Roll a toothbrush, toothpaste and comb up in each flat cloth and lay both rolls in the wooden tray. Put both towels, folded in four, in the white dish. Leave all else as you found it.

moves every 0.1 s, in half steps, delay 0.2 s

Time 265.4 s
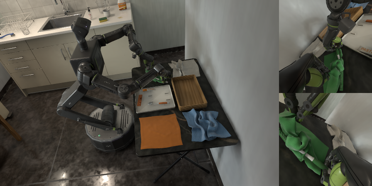C541 R515755565500600500549500587003t515532608i519555610m506545563r490543556l478542551e443714501 L487732587500600500402500520000t515457623i522445627m505458623r488453622l472451609e447679667

L506492497
R497500500
hold
hold
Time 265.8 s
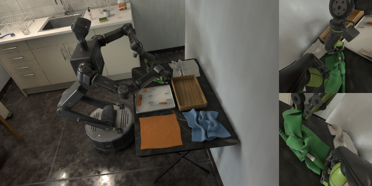C541 R515756566500600500549500587003t515532608i519555610m506545563r490543556l478542551e442715501 L489730585500600500402500520000t515457623i522445627m505458623r488453622l472451609e447679666

hold
hold
hold
hold
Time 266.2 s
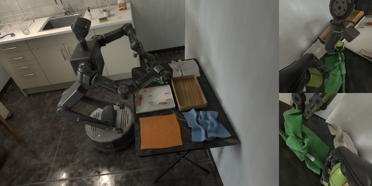C541 R514756565500600500549500587003t515532608i519555610m506545563r490543556l478542551e442715501 L489730586500600500402500520000t515457623i522445627m505458623r488453622l472451609e447679666

hold
hold
hold
hold
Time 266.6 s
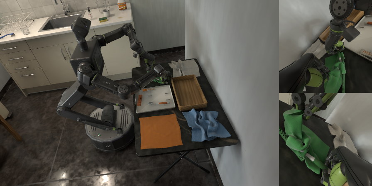C541 R514756565500600500549500587003t515532608i519555610m506545563r490543556l478542551e442715501 L489730586500600500402500520000t515457623i522445627m505458623r488453622l472451609e447679666

hold
hold
Rt504512492m500500499
hold
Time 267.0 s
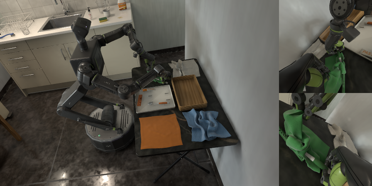C541 R514756565500600500549500587003t515532608i519555610m506545563r490543556l478542551e442715501 L489731586500600500402500520000t515457623i522445627m505458623r488453622l472451609e447679666

hold
hold
hold
hold
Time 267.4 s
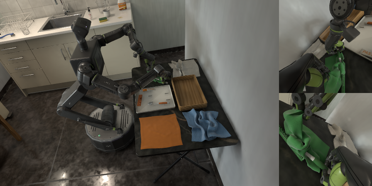C541 R514756565500600500549500587003t516532609i519554610m506545562r490543556l478542551e442715501 L489731586500600500402500520000t515457623i522445627m505458623r488453622l472451609e447679666

hold
hold
hold
hold
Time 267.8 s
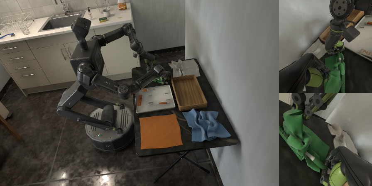C541 R514756565500600500549500587003t516531609i519554610m506545562r490543556l478542551e442715501 L489730586500600500402500520000t515457623i522445627m505458623r488453622l472451609e447679666

hold
hold
hold
hold
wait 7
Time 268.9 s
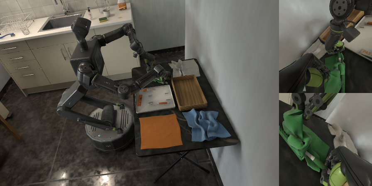C541 R514756565500600500549500587003t516531609i519554610m506545562r490543556l478542551e442715501 L489730586500600500402500520000t515457623i522445627m505458623r488453622l472451609e447679666

hold
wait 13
Rt504513491i504483489
hold
hold
